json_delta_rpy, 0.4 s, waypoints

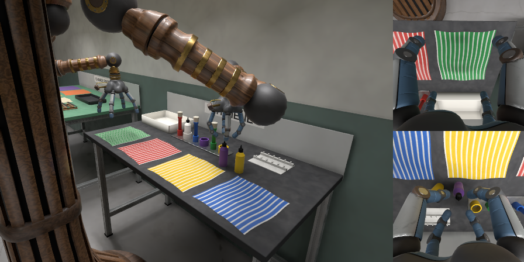R 601 -205 160, 0 0 -100, 72 70 0, 62, tips 0 -41 179, 41 0 179, 0 41 179, -40 0 179. L 420 451 169, 0 0 -100, -71 71 0, 195, tips 0 110 179, 110 0 179, 0 -110 179, -110 0 179. Base. Camera -211 -836 529, 67 67 -33, 71 -70 2

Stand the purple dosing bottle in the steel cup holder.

{"right": {"position": {"x": -0.6, "y": 0.0, "z": -97.7}, "rotation": {"roll": 0.0, "pitch": 0.0, "yaw": 0.1}, "thumb": {"thumb_x": 0.0, "thumb_y": -0.1, "thumb_z": 0.0}, "index": {"index_x": 0.1, "index_y": 0.0, "index_z": 0.0}, "middle": {"middle_x": 0.0, "middle_y": 0.1, "middle_z": 0.0}, "ring": {"ring_x": -0.1, "ring_y": 0.0, "ring_z": 0.0}}, "left": {"position": {"x": 0.3, "y": 0.0, "z": -0.1}}, "base": {"forward": -0.1, "left": -0.1, "turn_left": 0.0}}
